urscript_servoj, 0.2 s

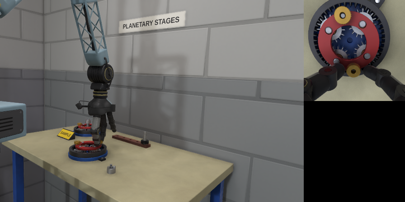R joints 8 34 0 124 -1 21 -20, 582 -74 70, 0 -1 -100, 98 22 0, 31, tips 0 -29 176, 30 124 157, 0 26 178, -30 123 159. Torso joints 582. Base. Camera -239 -569 348, 94 31 -11, 32 -95 5
servoj([0.1418, 0.5985, 0.0035, 2.1685, -0.0174, 0.3703, -0.3445])
rq_move(203)
set_thumb([0.000, -0.029, 0.176])
set_index([0.030, 0.124, 0.157])
set_middle([0.000, 0.026, 0.178])
set_ring([-0.030, 0.123, 0.159])
set_torso([0.582])
set_base([0.000, 0.000, 0.0000])

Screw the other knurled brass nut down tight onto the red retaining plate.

servoj([0.2401, 0.6019, 0.1169, 2.1694, -0.1893, 0.3737, -0.6603])
set_thumb([0.000, -0.029, 0.175])
set_ring([-0.030, 0.126, 0.156])
